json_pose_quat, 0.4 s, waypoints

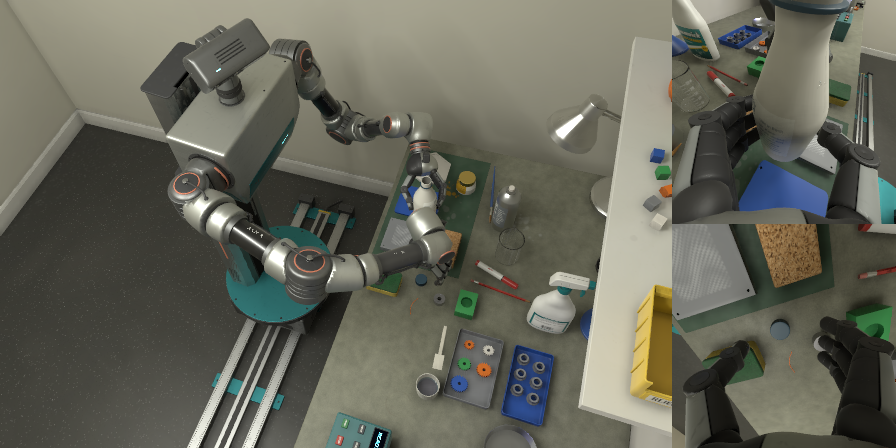R 616 -69 81, 3 5 -100, 99 -12 2, 82, tips 0 -51 145, 23 48 147, 0 48 147, -23 49 147. L 551 104 127, 42 -80 -43, -88 -47 -1, 59, tips 0 42 145, 23 -32 146, 0 -35 146, -23 -34 147. Base. Camera 838 -830 1551, -29 46 -84, 90 42 -9
{"right": {"position": [0.616, -0.069, 0.081], "rotation": [0.010, -0.749, -0.662, -0.026], "gripper": 0.082, "thumb": [0.000, -0.051, 0.145], "index": [0.023, 0.048, 0.147], "middle": [0.000, 0.048, 0.147], "ring": [-0.023, 0.049, 0.147]}, "left": {"position": [0.551, 0.104, 0.127], "rotation": [0.273, 0.724, -0.438, 0.458], "gripper": 0.059, "thumb": [0.000, 0.042, 0.145], "index": [0.023, -0.032, 0.146], "middle": [0.000, -0.035, 0.146], "ring": [-0.023, -0.034, 0.147]}, "base": [0.000, 0.000, 0.000]}

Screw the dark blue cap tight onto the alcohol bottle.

{"right": {"position": [0.610, -0.074, 0.081], "rotation": [0.003, -0.737, -0.675, -0.001], "index": [0.023, 0.049, 0.147], "middle": [0.000, 0.049, 0.147]}, "left": {"position": [0.551, 0.104, 0.128], "gripper": 0.044, "thumb": [0.000, 0.018, 0.141], "index": [0.023, -0.020, 0.144], "middle": [0.000, -0.021, 0.144], "ring": [-0.023, -0.020, 0.144]}}
